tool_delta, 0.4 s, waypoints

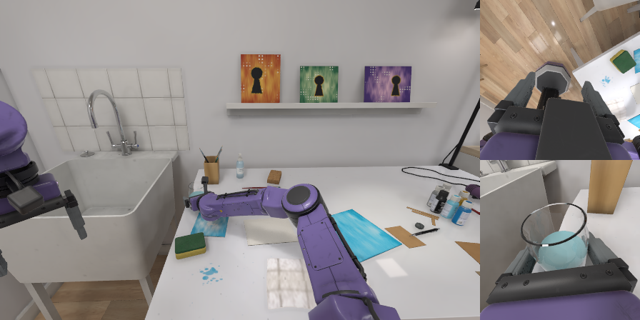R -194 500 730, -45 36 82, 88 1 48, 92. L -345 278 254, 0 100 0, 68 0 73, 94. Camera 533, 0 40 92, 100 0 0

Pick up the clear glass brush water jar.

R506500498500499499468 L500500500
